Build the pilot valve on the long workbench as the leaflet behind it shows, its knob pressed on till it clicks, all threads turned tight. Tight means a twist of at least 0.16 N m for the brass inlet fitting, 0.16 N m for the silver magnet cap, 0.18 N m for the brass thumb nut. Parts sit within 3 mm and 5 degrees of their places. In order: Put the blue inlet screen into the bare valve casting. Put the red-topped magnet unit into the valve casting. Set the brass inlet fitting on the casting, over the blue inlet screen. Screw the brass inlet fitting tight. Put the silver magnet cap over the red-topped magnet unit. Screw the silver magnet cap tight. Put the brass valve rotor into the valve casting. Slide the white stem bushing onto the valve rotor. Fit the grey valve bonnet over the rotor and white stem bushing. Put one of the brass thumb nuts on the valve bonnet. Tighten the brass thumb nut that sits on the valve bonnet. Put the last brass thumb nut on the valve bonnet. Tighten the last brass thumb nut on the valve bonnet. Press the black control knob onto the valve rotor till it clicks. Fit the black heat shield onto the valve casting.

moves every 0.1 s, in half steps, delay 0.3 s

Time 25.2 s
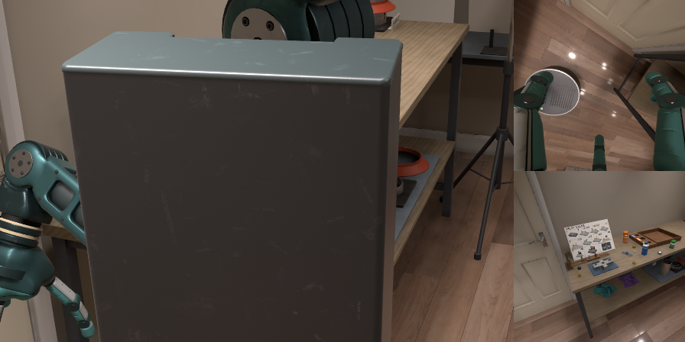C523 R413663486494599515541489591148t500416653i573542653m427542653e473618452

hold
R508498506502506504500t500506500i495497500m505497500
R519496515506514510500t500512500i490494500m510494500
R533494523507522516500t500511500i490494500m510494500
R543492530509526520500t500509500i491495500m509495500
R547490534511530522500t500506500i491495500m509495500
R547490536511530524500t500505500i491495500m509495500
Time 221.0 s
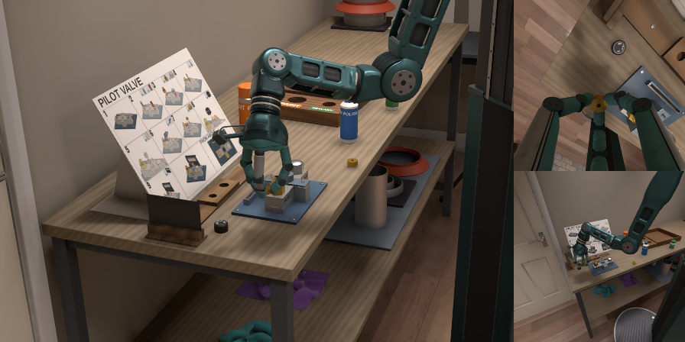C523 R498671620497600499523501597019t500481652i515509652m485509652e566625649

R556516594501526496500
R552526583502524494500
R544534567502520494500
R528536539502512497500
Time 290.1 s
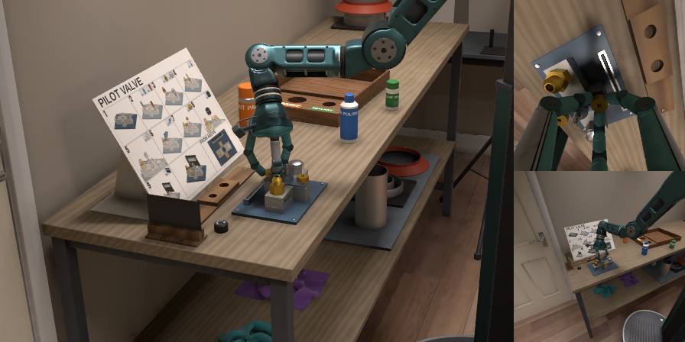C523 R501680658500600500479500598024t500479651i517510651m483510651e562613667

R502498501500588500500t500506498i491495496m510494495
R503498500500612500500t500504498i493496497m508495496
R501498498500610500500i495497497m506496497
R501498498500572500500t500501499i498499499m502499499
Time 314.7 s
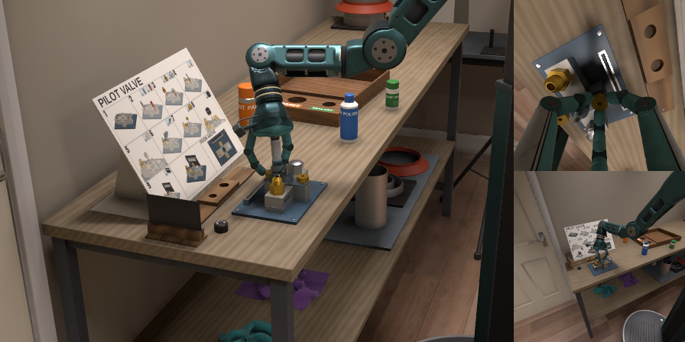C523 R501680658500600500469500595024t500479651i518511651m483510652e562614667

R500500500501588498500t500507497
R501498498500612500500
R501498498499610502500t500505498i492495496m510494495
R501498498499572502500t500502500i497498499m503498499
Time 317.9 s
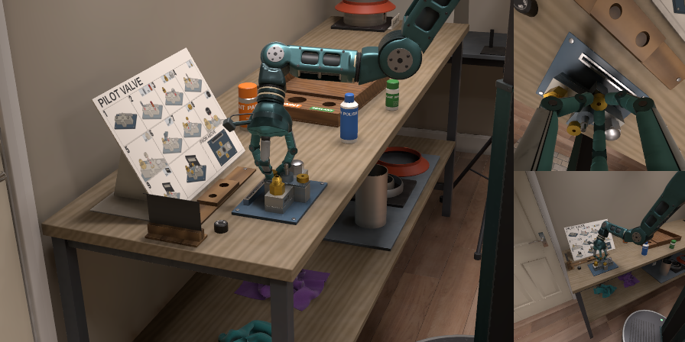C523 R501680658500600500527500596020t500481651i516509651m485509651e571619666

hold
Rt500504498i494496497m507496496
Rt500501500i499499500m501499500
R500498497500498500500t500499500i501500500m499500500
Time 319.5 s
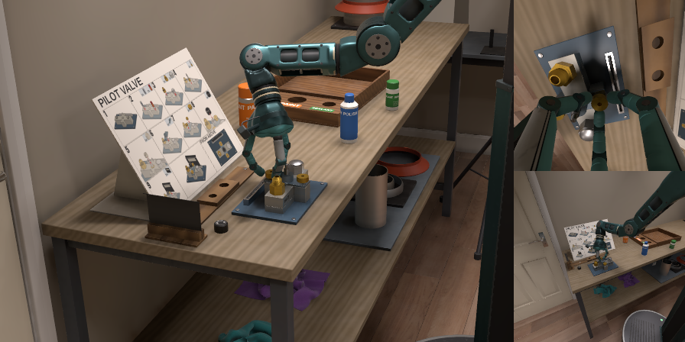C523 R501680658500600500458500591026t500478652i519511651m482510652e559611667

Rt500513493i482490489m519489489
R500500500500518500500t500516491i479488486m522487486
R500500500500554500500i479488487
R501498498500588500500t500517491i478487486m523487485
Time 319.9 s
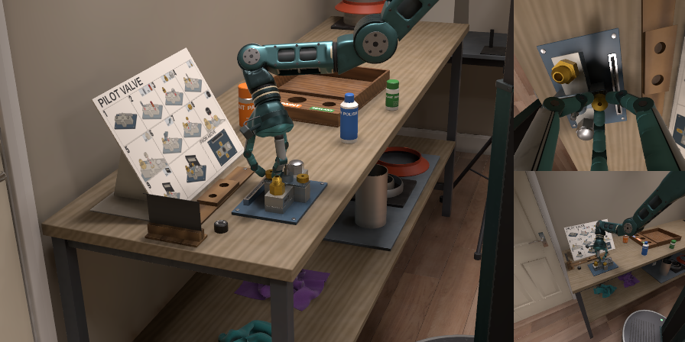C523 R501680658500600500456500590021t500481652i517510652m483510652e557610667

R501498498502602501500t500518490i478487485
R501498498500590500500t500519489i476486484m525485483
R501498498499552502500t500522487i473484480m528484479
Rt500525485i470482477m531482476
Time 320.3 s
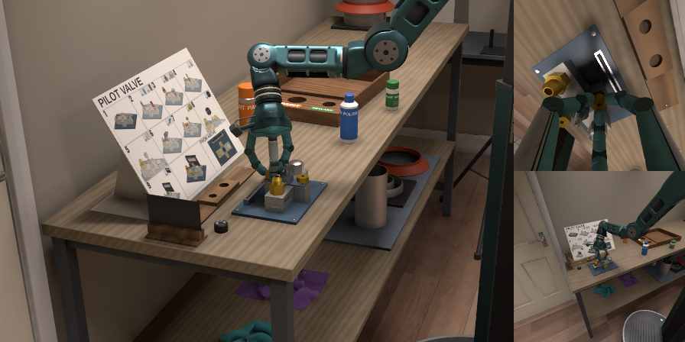C523 R501680658500600500497500600019t500482651i516509651m485509651e564614667

Rt500526484i468481475m532481474
R501496498500500500500i469481475
Ri469481475
hold
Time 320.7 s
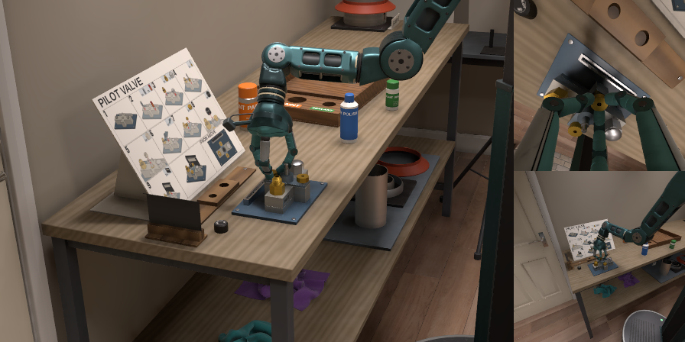C523 R501680658500600500528500596018t500483651i515509650m485508651e571619666

Rt500517491i480488487m521488486
Rt500503499i496498499m504498499
Rt500499500i501500500m499500500
R500498500500498500500t500499500
Rt500498499i501500499m499501499
Rt500498499i501501499m499501499
R500500500500484500500
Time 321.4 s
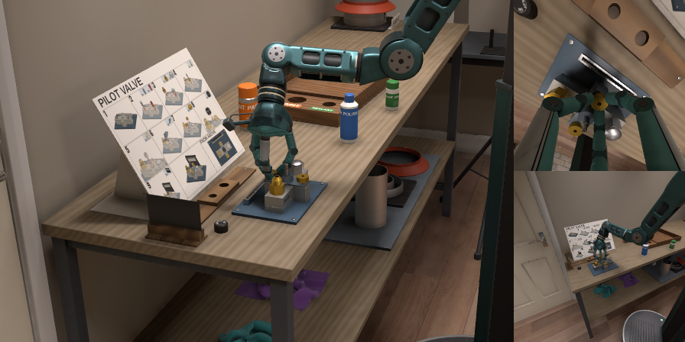C523 R501680658500600500528500596021t500481651i517510652m484509652e571619666

R500500500502448501500
R500500500502414501500
R498500499501398498500
R498500499500410497500t500500502i500500502m501500502
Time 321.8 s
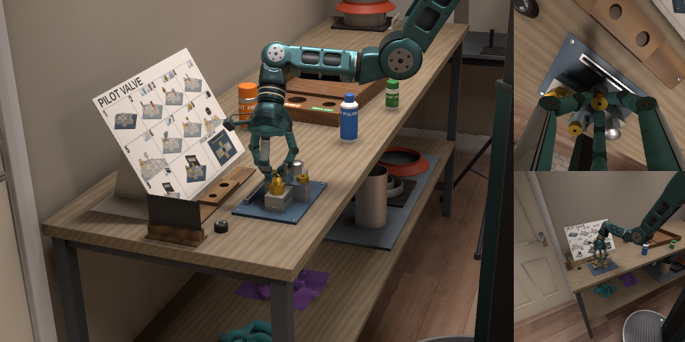C523 R501680658500600500527500596025t500479651i518511651m483510651e570619666

R500498500498448499500i499500502
Rt500501501i498499501m497502501
Rt500501500i499499499m502499499
R500500500t500510496i488493494m514492493
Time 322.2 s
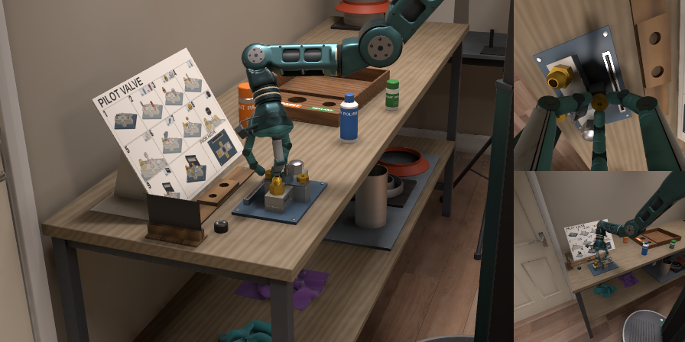C523 R501680658500600500463500593026t500478651i519511651m482510651e559611667

Rt500520490i475486484m527484484
R498500499500518500500t500525485i468482476m532482476
R498500499500554500500t500519490i475485483m525485483
R500500497502588501500t500520490i474485483m526485482
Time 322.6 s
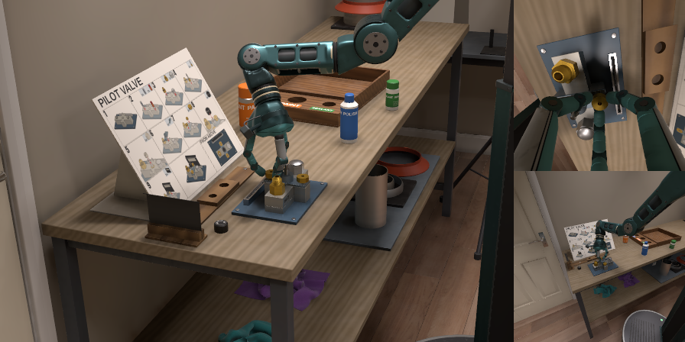C523 R501680658500600500456500590025t500479652i518510652m482510652e558610667

R501498498502602501500t500522487i472484479m529483478
R498498499499590502500t500525485i468482476m532481475
R498498499497552500500t500526484i466480473m533481473
R499498502500520500500i466480472
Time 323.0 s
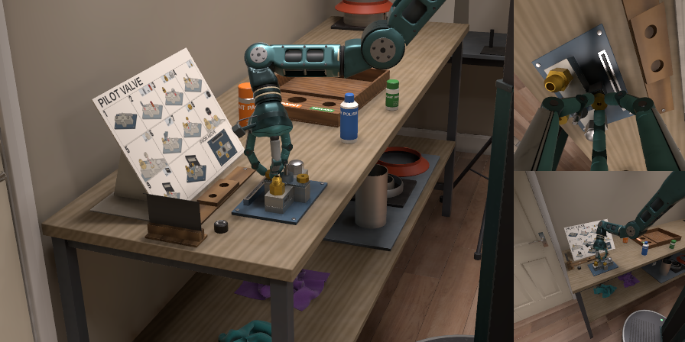C523 R501680658500600500478500598018t500482651i515509651m485509651e564614667

R499498502500504500500t500524485
hold
Rt500515492i478487486m521488487
Rt500503499i496497498m504498498
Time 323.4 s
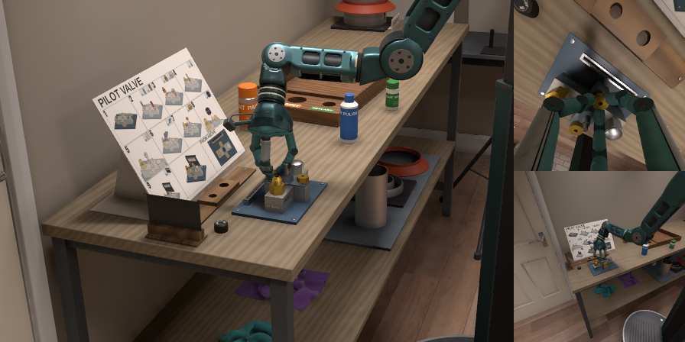C523 R501680658500600500528500596017t500484650i516509651m486508650e571619666

R499500502500500500500t500499500i501500500m499500500
Rt500499500m499501500
Rt500499500i501501500m499501500
R499500502500500500500t500498499i502501499m499501499
R500500500500484500500i502501500m499501499
R500500500500448500500
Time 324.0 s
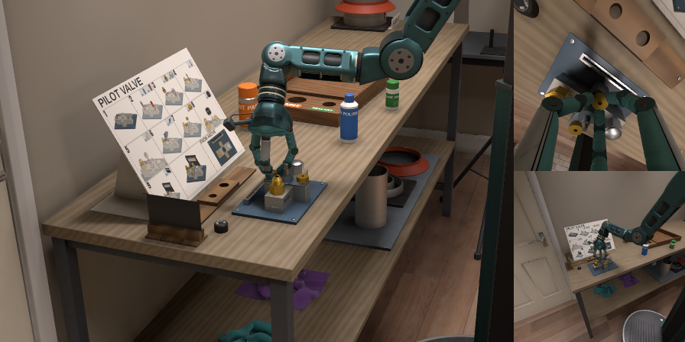C523 R501680658500600500527500596022t500481651i518510652m484509651e571619666

R500502500500414500500
R497500500500398500500t500501500
R498500499500410500500t500500502i498499501m500500502
R501498498500448500500
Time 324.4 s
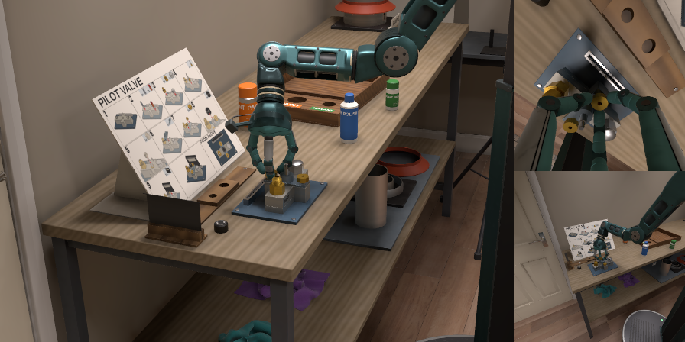C523 R501680658500600500504500600026t500479650i520511651m483510650e568618667

Rt500496502i497498501m501499502
Rt500502499i496498498m504498498
Rt500514494i482490490m517490490
R500500500501502498500t500526487i470483479m529483479
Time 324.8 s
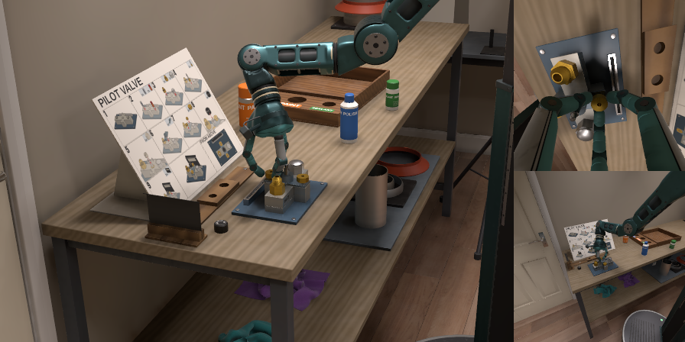C523 R501680658500600500455500590025t500479652i519511652m482510652e558610667

R498500499501520498500t500527484i465480472m533481473
R497500500500560500500t500524486i468481475m530483477
R499498502499580502500t500526484i465480471m533481473
R500498500499558502500i466480472
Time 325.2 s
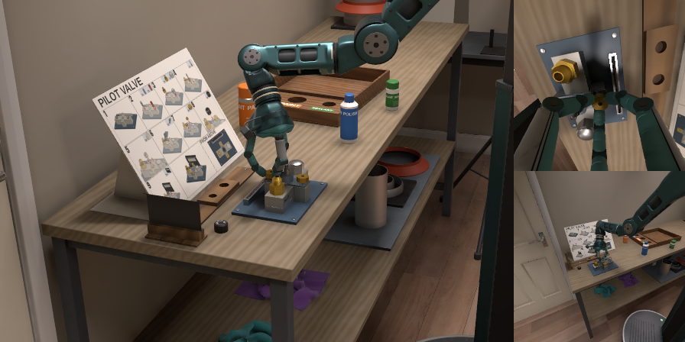C523 R501680658500600500457500590018t500483651i516509651m486508651e558610667

hold
R502498501i466481473
Rt500524485i467482474m534481473
Rt500515492i479488486m522487486
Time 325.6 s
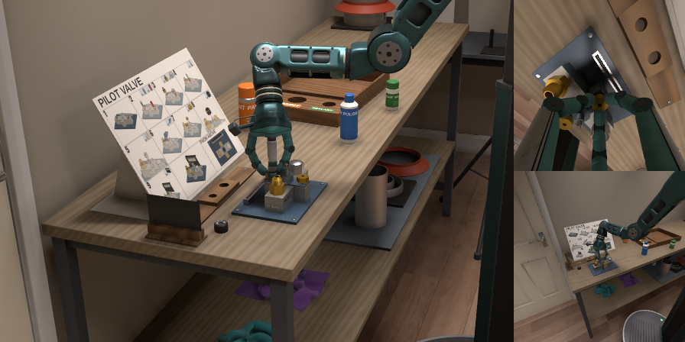C523 R501680658500600500494500600018t500484650i515509651m485509651e565615667

Rt500503499i496498498m504497498
Rt500499500i501500500m499500500
Rt500499500i501501500
Rt500499500i501501500m499500500
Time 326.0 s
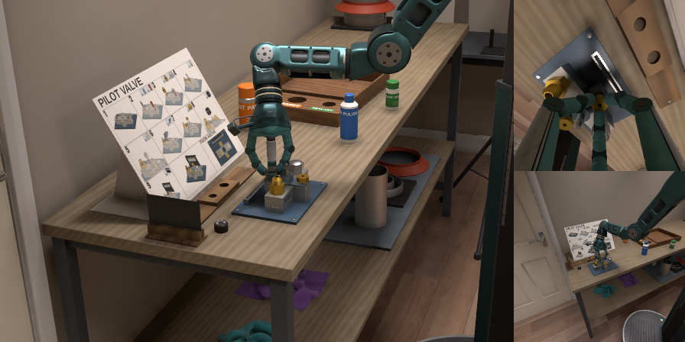C523 R500680658500600500495500600018t500483650i515509651m484509651e565616667

Rt500498499i501501499m499501499
Rt500495500i504502500m495503500
Rt500493501i505503500
Ri505503501m496502501
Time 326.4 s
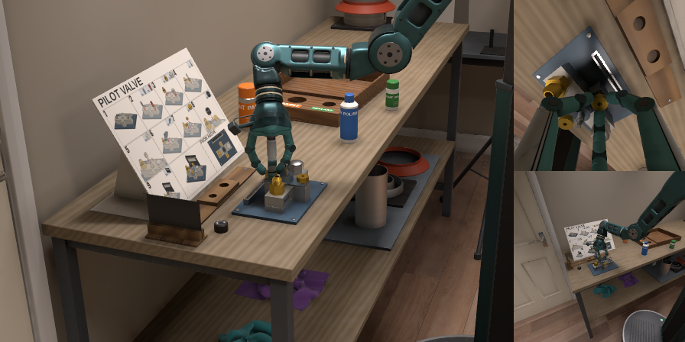C523 R501680658500600500496500600023t500481651i518510652m483510652e565616667

Rt500497501i503501501m498501501
hold
hold
hold
